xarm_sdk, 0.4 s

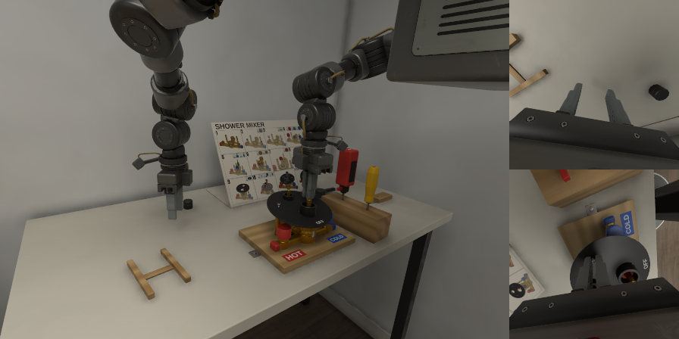R 416 -14 115, 0 0 -100, -100 9 0, 8. L 594 296 62, 0 -1 -100, 81 -59 1, 44. Base. Camera -74 506 386, 79 -54 -29, -56 -83 4
right.set_servo_cartesian([416.1, -14.5, 114.8, 180.0, 0.0, -95.4])
right.set_gripper_position(59)
left.set_servo_cartesian([594.3, 296.5, 61.6, 179.7, 0.1, 53.7])
left.set_gripper_position(340)
base.move(0.0, 0.0, 0.0)

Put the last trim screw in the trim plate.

right.set_servo_cartesian([416.3, -14.4, 114.6, 179.9, 0.0, -101.6])
right.set_gripper_position(0)
left.set_servo_cartesian([594.5, 296.2, 61.6, 179.7, 0.1, 53.7])
base.move(-0.1, 0.0, 0.0)
